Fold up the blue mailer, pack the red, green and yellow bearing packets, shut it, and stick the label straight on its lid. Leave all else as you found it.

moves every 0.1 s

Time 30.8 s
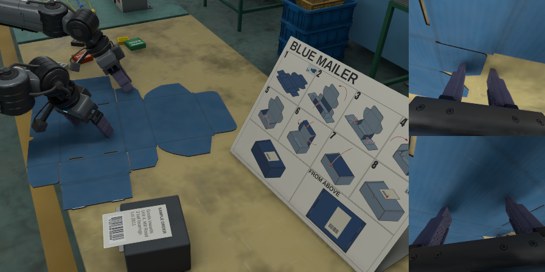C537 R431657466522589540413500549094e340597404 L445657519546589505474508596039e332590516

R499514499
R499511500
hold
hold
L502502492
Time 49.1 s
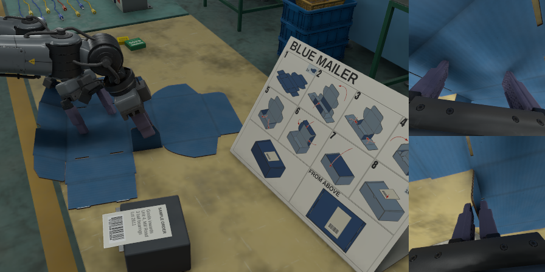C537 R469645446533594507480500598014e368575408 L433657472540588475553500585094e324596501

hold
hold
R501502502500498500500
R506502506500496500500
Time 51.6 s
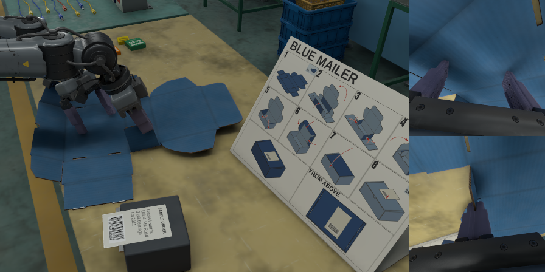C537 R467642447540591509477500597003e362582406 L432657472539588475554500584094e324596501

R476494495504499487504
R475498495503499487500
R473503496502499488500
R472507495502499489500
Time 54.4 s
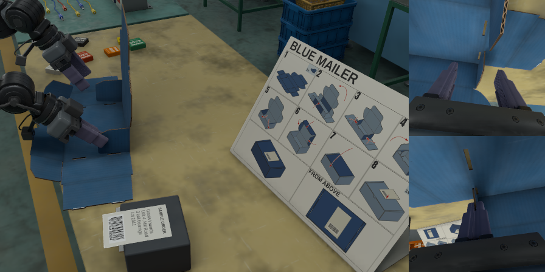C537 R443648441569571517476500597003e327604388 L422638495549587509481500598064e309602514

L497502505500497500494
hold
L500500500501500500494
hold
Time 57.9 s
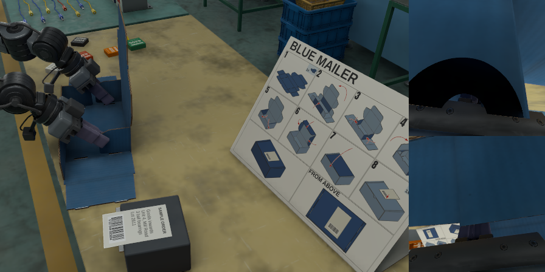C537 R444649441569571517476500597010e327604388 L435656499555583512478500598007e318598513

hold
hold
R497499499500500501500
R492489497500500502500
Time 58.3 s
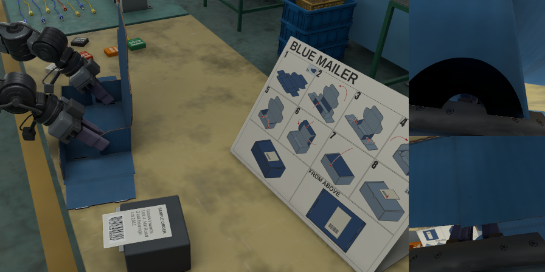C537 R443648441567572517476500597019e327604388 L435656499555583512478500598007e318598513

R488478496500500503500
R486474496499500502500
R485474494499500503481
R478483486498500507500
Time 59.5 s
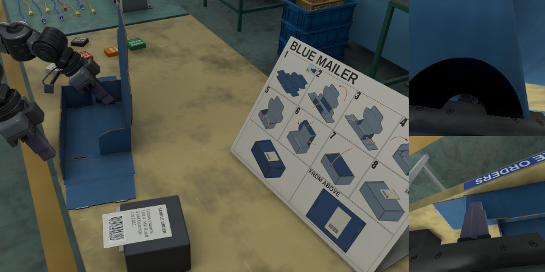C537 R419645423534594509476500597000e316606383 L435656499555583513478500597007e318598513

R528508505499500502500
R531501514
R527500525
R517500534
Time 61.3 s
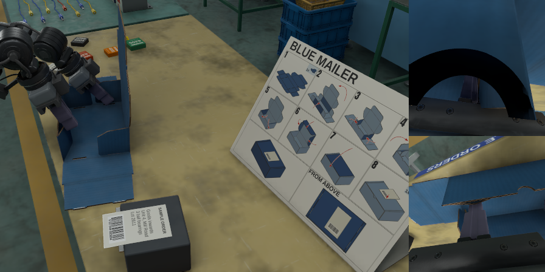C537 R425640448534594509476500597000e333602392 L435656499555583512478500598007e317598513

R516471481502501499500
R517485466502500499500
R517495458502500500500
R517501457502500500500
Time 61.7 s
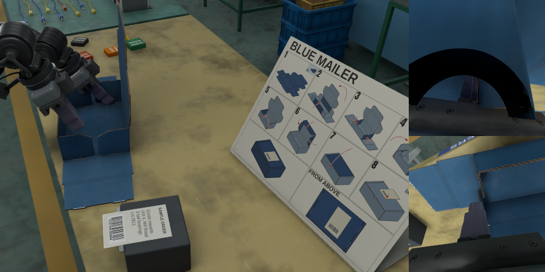C537 R433633433534593512477496597000e333602392 L435656499555583512478500598007e317599513

R517503457502500499500
R516504457
R516510458501501499500
R517516460502501499500
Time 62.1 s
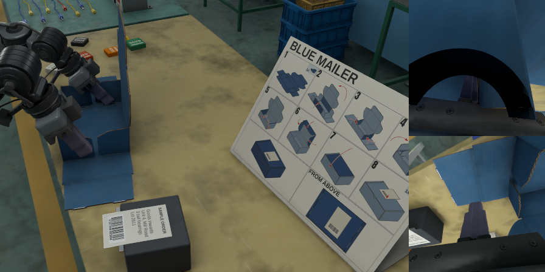C537 R441637414536592514477494597000e333602395 L435656499555583512478500598007e317599513

R517522463502501499500
R517527466501500499500
R516530467501500499500
R514530470502501499500 L495511501500500499500
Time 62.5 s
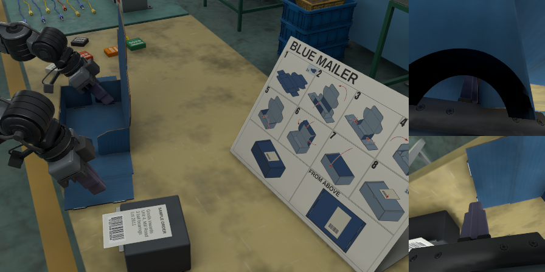C537 R450648399537591517478491597000e338600397 L435656499555583512478500598007e317599513

R507530484 L495511501498499498500
R500528498 L495511502497499498500
R497518503
hold
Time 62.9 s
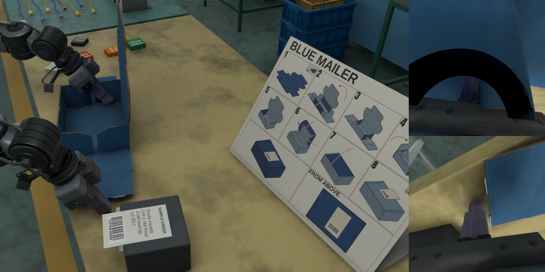C537 R451657397538591517478491597000e340599396 L435656499556582509478504598007e316599512

L495511501500499499500
hold
hold
hold
Re499502493
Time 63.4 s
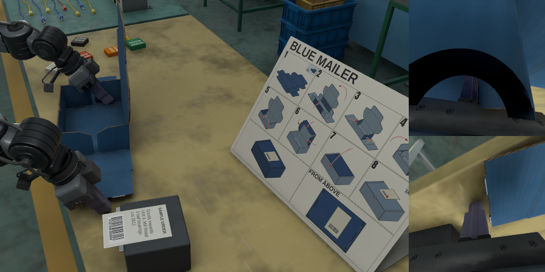C537 R451657397538591517478491597000e340599396 L435656499556582509478504597007e316599512

Re499503484
Re500503479
Re501502477
Re502501476
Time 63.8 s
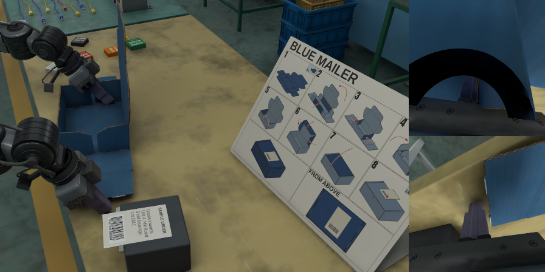C537 R451657397538591517478491597000e340600388 L435656499556582509478504597007e316599512

Re504499476
Re505497475
Re506496474
R497502503501500500500e505497482
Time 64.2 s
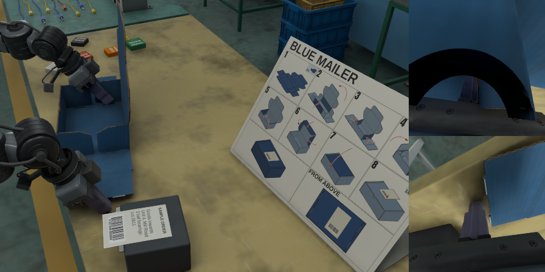C537 R451657397538591517478491597000e342599377 L435656499556582509478504597007e316599512

R495502509502500501500
R495496512506499502500
R496487509511499502500e505498512
R497480507513500503500e508496515 L496511501502499499500
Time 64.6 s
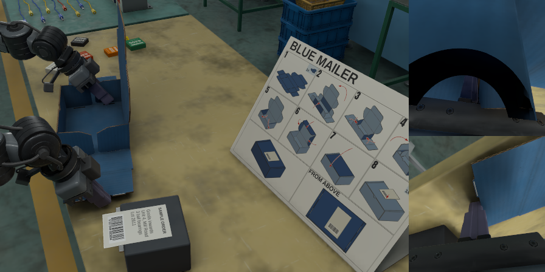C537 R450654401536590526478481596000e344598379 L435656499556582509478504597007e316599512

R495477511513500503500 L496511501504500500500
R493479519512500503500 L496511501504500500500
R492481527510500503500
R491496531507500502500
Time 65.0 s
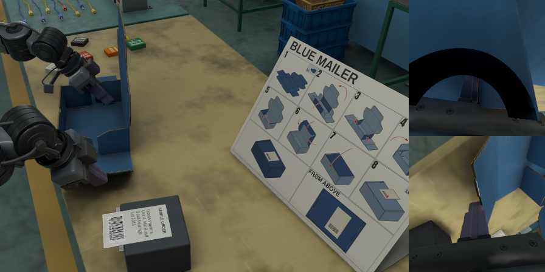C537 R448644408532585541479464591000e347596389 L435656499555583512478500598007e317598513

R491518531
R492516524499500500500
R500501500500500500510 L498501500500500500500
R499502501500500500505
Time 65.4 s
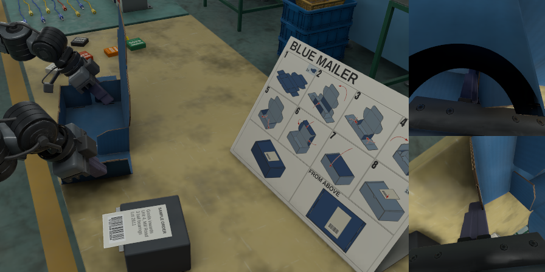C537 R447646413532584544479461590000e346597391 L435656499554583512478500597007e318599513

R499501501
hold
hold
L499506500501500498500
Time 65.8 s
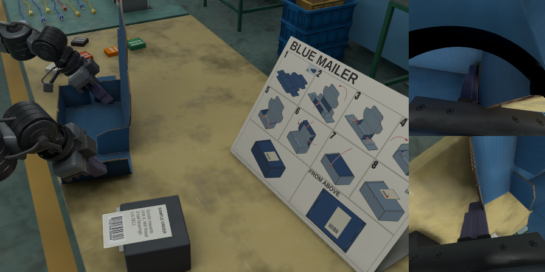C537 R447646413532584544480461590000e346597391 L435656499554583512478500597007e318598513

R499501501 L498511500501499497500
R499498507500499500500 L498511500501499497500
R498497512
R498507512
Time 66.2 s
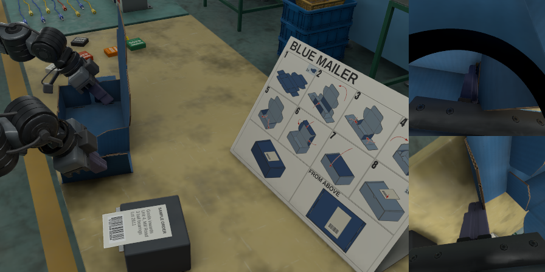C537 R447645416532584544479461590000e345597392 L435656499555583513476500597007e317598513

R498516510
R497503508499500500500
R495485511496499499540
R493476520494500499540
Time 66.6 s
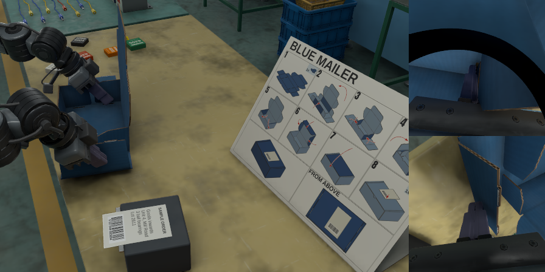C537 R446643421532586540478465591000e344597393 L435656499555583513477500597007e317599513

R492476527492500499540
R492481531491500498540
R492487530492500498540
R494494519495500498540
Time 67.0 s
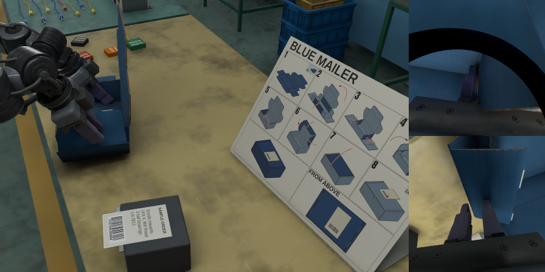C537 R443636433534589530477477595030e341598395 L435656499555583513476500597007e317598513

R497499506498500499540
R499500500500500500527
hold
hold
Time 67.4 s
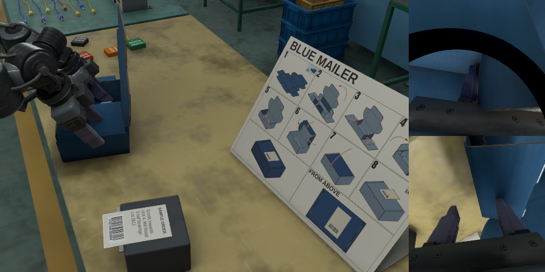C537 R443635434535589529477477595064e341599394 L435656499555583513476500597007e317599513

hold
R498505515502502494500
R497509530504503488500
R498514530500502487500
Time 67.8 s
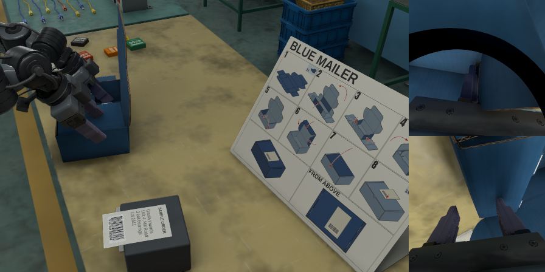C537 R442638442545584531477477595064e338600389 L435656499555583513476500597007e317598513

R503517522493502488500
R504526512488501491500
R504531503485500494500
R503531495489500497500
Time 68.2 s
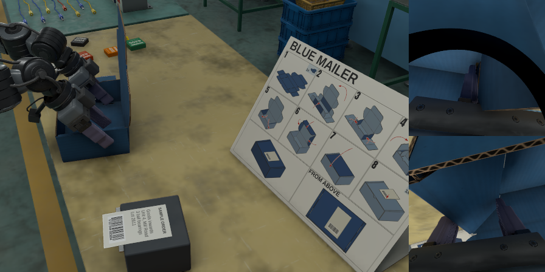C537 R445648447555582516476497597064e345598379 L435656499555582513476500597007e317599513

R502529492495500499500
R500522493497500500500
R499512497497500499460
R499506495498500499460
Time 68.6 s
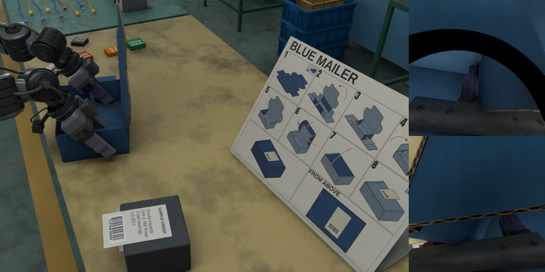C537 R445654445556582512477502597064e347596379 L435656499555582513476500597007e317598513

R500500494498500499460
R501496492497500499500
R501494490496500498500
R501494492496500498460
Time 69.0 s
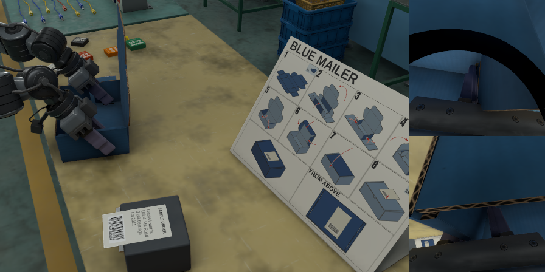C537 R445652443557582508476507597032e348596378 L435656498555582513477500597007e317599513

R501497494496500499500
R501501494 L497511502
R499504498
hold
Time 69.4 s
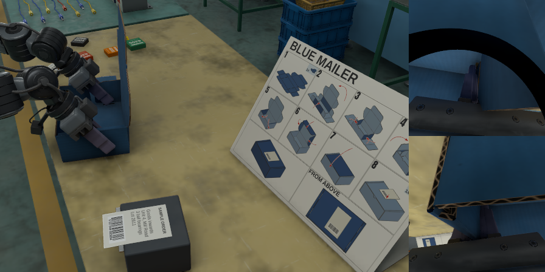C537 R446652441557582507476509597016e348596377 L435656498555582513477500597007e317599512

hold
R498507500
R498513501498501500506
R498516501498501500506
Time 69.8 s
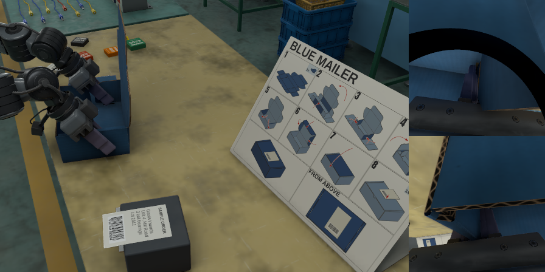C537 R446653441557582506477508597017e348596377 L435656498555582513477500597007e317598513

R498519501498500500506
R497519501
R497519500497500499510
R497517501498500499506
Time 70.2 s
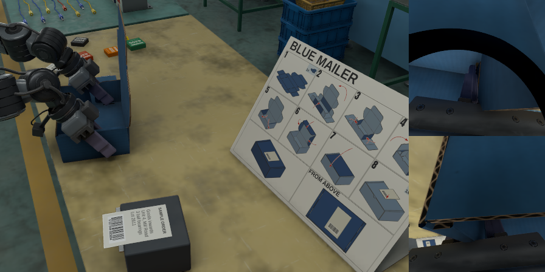C537 R446654441556582506477509597027e349595378 L435656498555582513477500597007e317598513

R497517501
R498517501
R498518501
R498519501
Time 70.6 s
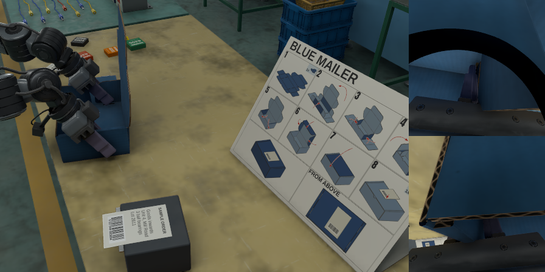C537 R446654441555583506476509597023e349596378 L435656498555582513477500597007e317598513

R498520501
hold
R498519502500500497500
R498514503505500498500
R498509505510501498500
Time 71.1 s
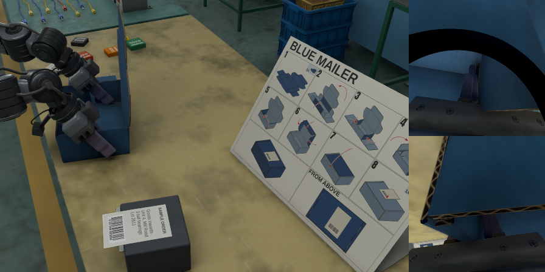C537 R446654442554584510476504597023e348596379 L435656498555582513477500597007e317599513

R498508503508501498500
R499508501
hold
hold
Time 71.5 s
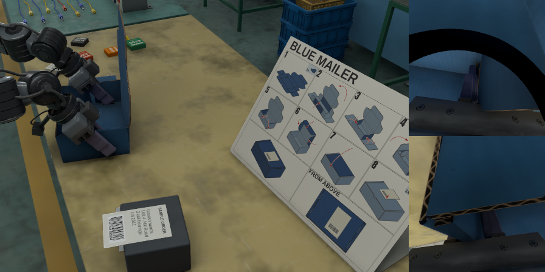C537 R446654443554583514476500597023e346597379 L435656498555582513477500597007e317599513

R499509500500501497487 L497511502501500498510
hold
hold
hold
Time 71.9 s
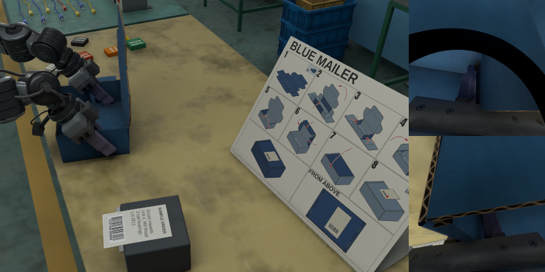C537 R446654443555583513477500597023e346597379 L436656498555582513477500597016e317598513

hold
L495511504501500498500
hold
hold
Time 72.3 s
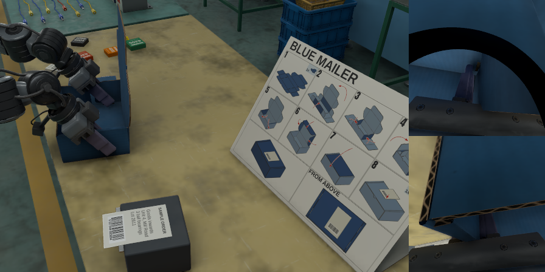C537 R446654442555583512478500597014e346597379 L436656498556582513477501597016e317598512

R497510502501499498494
hold
R497510502501499498504 L492505503501500500500
L486495501500500503500
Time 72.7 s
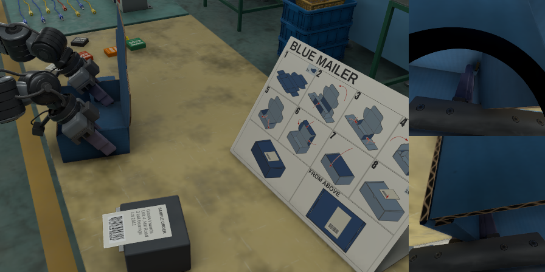C537 R446654443554583513476500597014e346597379 L434656498554583513477500597017e317599513

L483485499499501505500
L485477498499501505500
L487469499499500504500
L485461500
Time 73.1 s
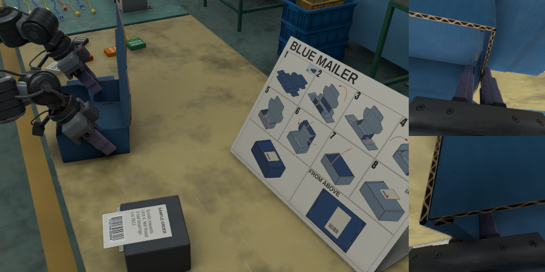C537 R446654443554583513476500597014e346597379 L428644497548587511477500597017e314600513

L484466510500500501483
L484482528499500501500
L485495539498500502500
L486501542497500502500
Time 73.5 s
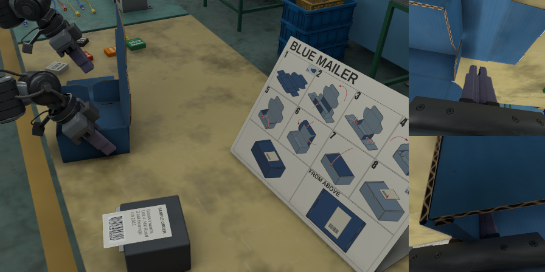C537 R446654443554583513476500597014e346597379 L422636510547588509477502597000e307602513

L488506541497500502500
L489513541498500502500
L492519540498500502500
L494522538497500502500
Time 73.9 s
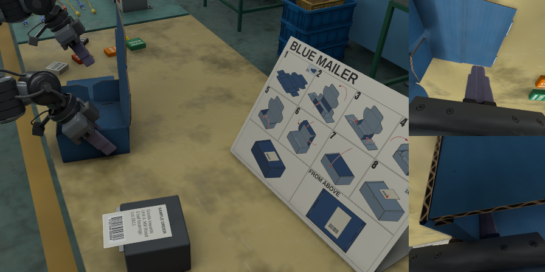C537 R446654443554583513476500597014e346597379 L418643528544590505478506597000e305603508

L495523537
L494524537498500501500
R497509500502500499500 L495525529498500502500
R497509500504501499500 L498527510
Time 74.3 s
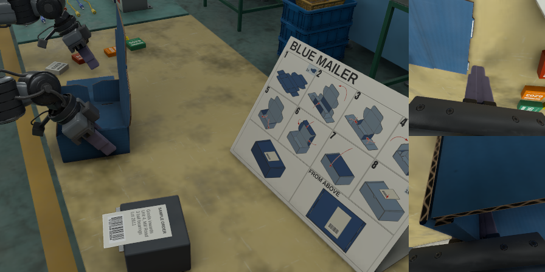C537 R446654442554583514477498597014e346597379 L417653541542591501478509597000e309602509

R497510500504501499500 L499523499
L498512498
hold
hold
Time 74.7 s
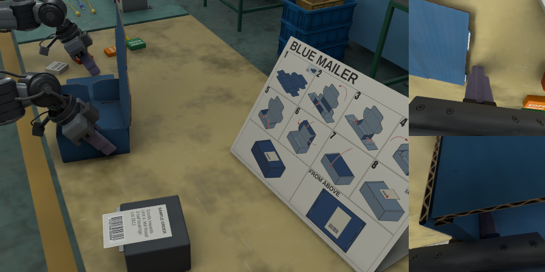C537 R446654442554583516477497597014e346597379 L417657540542591502478509597000e309602510

L499502500e498500506
Le497499515
Le496498520
Le497498522
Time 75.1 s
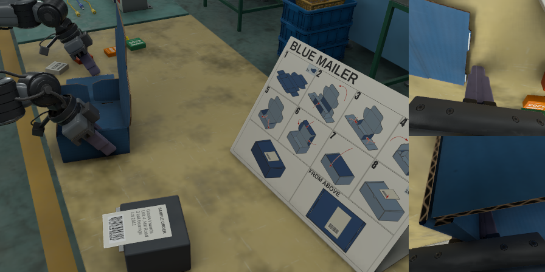C537 R446654442554583516477497597014e346597379 L417657540542591502477509597000e308602515

Le497497523
L500502498499500500500e499496518
L502502491498500499500e501498506
L503498486495500498500e503500494
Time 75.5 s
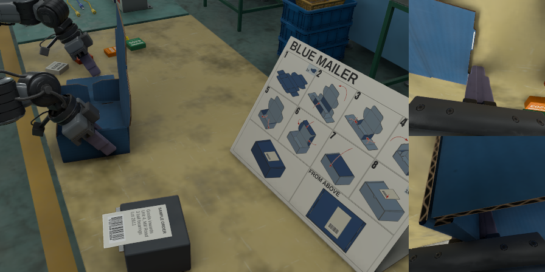C537 R446654443554583515477497597014e346597379 L418657538543590500477511597000e308601522

L502489488490500498500
R497510500501500498500 L501481491487501497500
R497510501499500498500 L502478487487501496500
R497510500498500498500 L502478481487501497500
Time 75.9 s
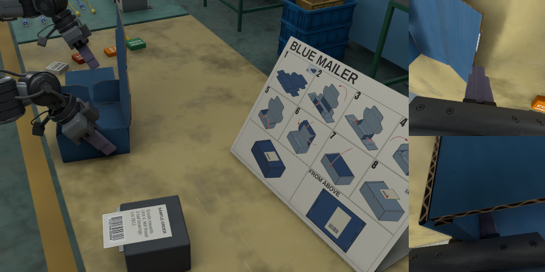C537 R446654443554583514477499597014e346597379 L419648535547587484478529593000e312600514

R497509500499500498500 L504480472488501498500
L506487467491501498500
L505498469
L504511473
